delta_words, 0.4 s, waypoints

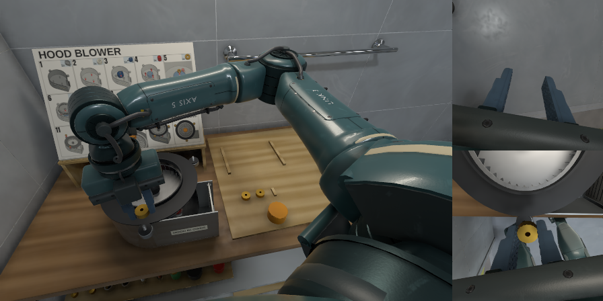R -164 342 231, 0 100 0, 91 0 42, 25. L -178 918 -457, 34 90 -27, 2 -29 -96, 41. Base. Head -40 40. Camera 1314, 0 64 77, 100 0 0

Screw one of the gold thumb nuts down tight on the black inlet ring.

R left 6 down 4 near 3 ccw 1 close 11 L right 0 tipaway 0 B500500500
